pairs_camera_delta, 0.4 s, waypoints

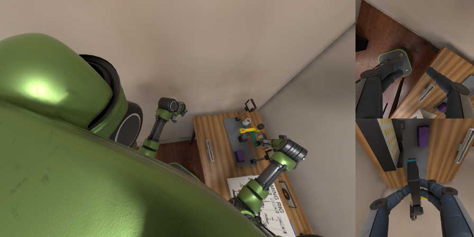R 521 133 769, -9 3 100, -99 10 -9, 12, tips 0 -14 144, 12 14 146, -12 15 146. L 6 -7 887, 0 44 90, 84 -49 24, 46, tips 0 32 145, 12 -31 146, -12 -31 147. Base. Camera 1029, 0 -43 -90

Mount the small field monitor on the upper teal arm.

R: position x=+0 y=+8 z=+17 rotation rx=+0.0 ry=+0.1 rz=+0.1 grip=-12 thumb thumb_x=+0 thumb_y=+22 thumb_z=-10 index index_x=+0 index_y=-21 index_z=-10 middle middle_x=+0 middle_y=-21 middle_z=-10 | L: position x=+0 y=+0 z=+0 grip=-1 thumb thumb_x=+0 thumb_y=-1 thumb_z=+0 index index_x=+0 index_y=+0 index_z=+0 middle middle_x=+0 middle_y=+0 middle_z=+0 | base forward=+0 left=+0 turn_left=+0.1
